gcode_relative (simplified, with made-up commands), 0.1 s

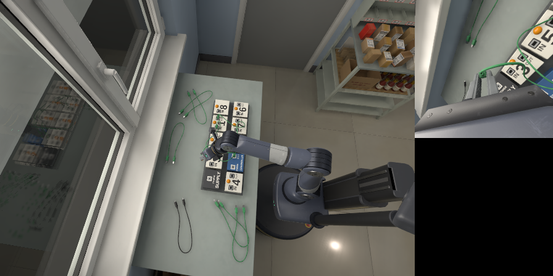R 620 -49 966, 48 8 -87, -60 -70 -39, 15. Base. Camera 559 245 1935, 5 -38 -93, -99 -13 -1

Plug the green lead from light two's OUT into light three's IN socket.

G91 G1 X-8.3 Y-0.7 Z-2.6 A-4.1 B-0.9 C5.2 S0.0
